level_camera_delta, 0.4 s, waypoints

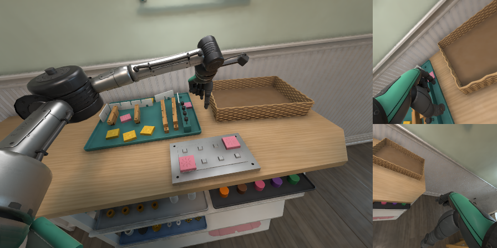R 469 96 106, 0 100 0, 38 0 92, 96, tips 15 -12 123, 21 106 124, 4 106 125, -13 107 122, -28 104 102. L 49 279 486, -2 100 1, 15 1 -99, 37, tips 15 -11 124, 15 -82 126, 6 -44 74, -10 -41 66, -22 -39 60. Base. Head 23 29. Camera 389, -5 63 78, 100 7 0

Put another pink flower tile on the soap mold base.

R500500500 L433520633501500499501t500500500m500500500l500500500 B500500500 E499500
